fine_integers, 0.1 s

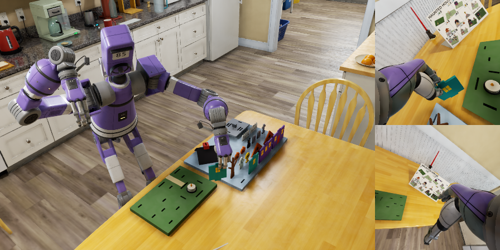R 418 -275 497, 0 0 -100, 99 -15 0, 96, tips 15 -12 123, 21 106 124, 4 106 125, -13 107 122. L 646 193 158, 2 0 -100, -92 38 -2, 1, tips 15 -37 124, 24 -53 125, 6 -53 125, -10 -42 56. Base. Camera 1500 -505 1111, -71 44 -55, 56 83 -5
41842,-27501,49692,-23830,-20457,13,9600,1497,-1195,12309,2111,10564,12424,396,10618,12530,-1254,10668,12163,64568,19279,15817,-17398,25978,-157,128,1508,-3709,12381,2352,-5327,12525,644,-5348,12473,-1015,-4202,5598,0,0,0

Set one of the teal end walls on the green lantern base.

41849,-27515,49691,-23828,-20457,8,9600,1493,-1193,12310,2112,10562,12425,394,10616,12531,-1256,10666,12164,63993,16358,15917,-15310,27271,-175,0,1697,-5018,11900,2224,-4730,12307,576,-4839,12273,-1013,-4205,5590,-1,7,0
